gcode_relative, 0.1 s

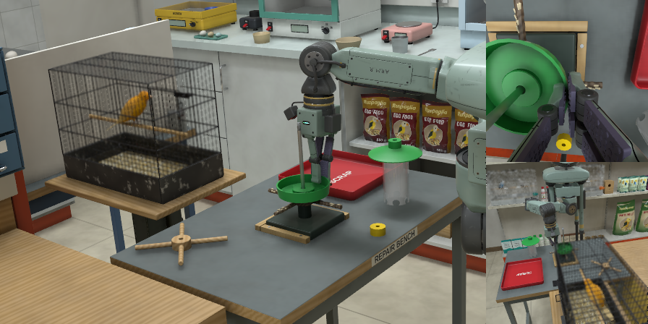R 732 -165 95, 0 9 -100, 5 -99 -9, 2. Base. Camera -331 1054 701, 69 -65 -33, -71 -70 -9

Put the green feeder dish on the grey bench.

G91 G1 X0.1 Y0.0 Z20.2 A0.0 B0.0 C0.0 S0.4
